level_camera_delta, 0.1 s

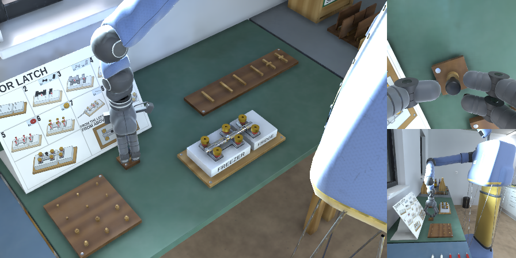R -181 1065 980, 0 100 0, 28 0 -96, 24, tips 0 -24 159, 15 22 160, -15 23 161. Base. Camera 1111, 1 71 71, 100 -1 0

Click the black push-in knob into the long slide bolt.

R501506500500500500501i500500500m500500500 B500500500
